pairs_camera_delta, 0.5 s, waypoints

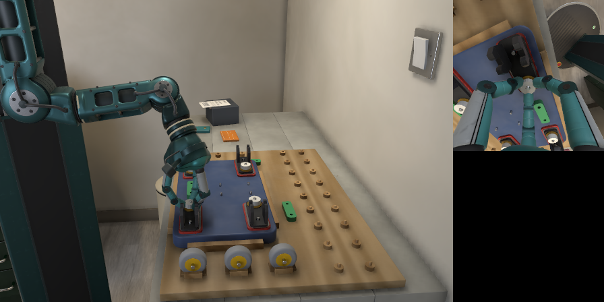R -81 113 873, 2 92 39, -68 -28 68, 19, tips 0 -18 151, 15 8 151, -15 9 151. Base. Camera 1323, -1 -92 -40

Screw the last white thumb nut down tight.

position x=+1 y=+0 z=-2 rotation rx=+0.0 ry=+0.8 rz=+0.3 grip=+3 thumb thumb_x=+0 thumb_y=-2 thumb_z=+0 index index_x=+2 index_y=+1 index_z=+0 middle middle_x=-2 middle_y=+1 middle_z=+0 | base forward=+0 left=+0 turn_left=+0.0
